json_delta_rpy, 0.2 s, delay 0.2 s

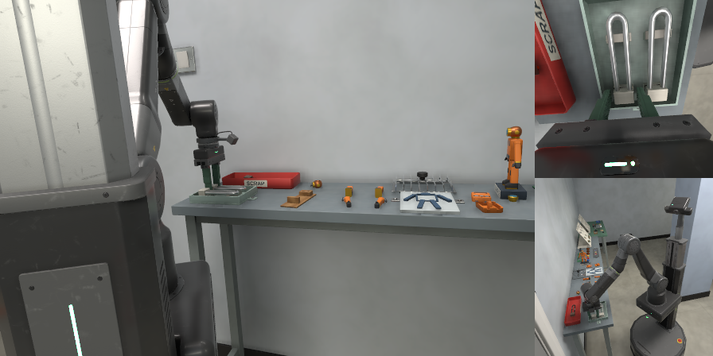R 541 -160 831, 0 0 -100, -86 51 0, 42. Base. Camera -561 -142 1064, 97 -17 -20, -18 -98 -7

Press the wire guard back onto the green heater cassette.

{"arm": {"position": {"x": -3.5, "y": -8.9, "z": 35.2}, "rotation": {"roll": 0.9, "pitch": 0.3, "yaw": -4.3}}}
